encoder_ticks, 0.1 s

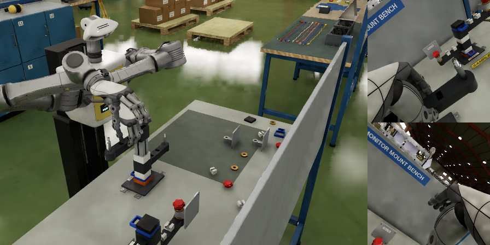R joints 82 106 -54 129 68 -60 57, 586 -409 435, 45 -6 -89, 89 1 45, 104, tips 9 -10 133, 25 112 135, 6 113 135, -11 113 131. L joints 117 5 -74 101 76 -96 119, 446 -284 252, 0 -2 -100, -100 2 0, 23, tips 15 -29 133, 21 -69 135, 7 -69 135, -11 -69 132. Torso joints 621. Base. Camera 1165 -1090 940, -44 75 -50, 86 51 1
2978,3251,1434,3514,2825,1368,2695,104,9,-10,133,25,112,135,6,113,135,-11,113,131,3375,2110,1211,3195,2914,956,3398,23,15,-29,133,21,-69,135,7,-69,135,-11,-69,132,621,0,0,2048

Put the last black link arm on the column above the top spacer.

2978,3251,1434,3514,2825,1367,2696,104,9,-10,133,25,112,135,7,113,135,-11,113,131,3366,2120,1218,3201,2919,958,3405,8,13,-78,107,21,-42,122,5,-54,128,-11,-59,129,621,0,0,2048
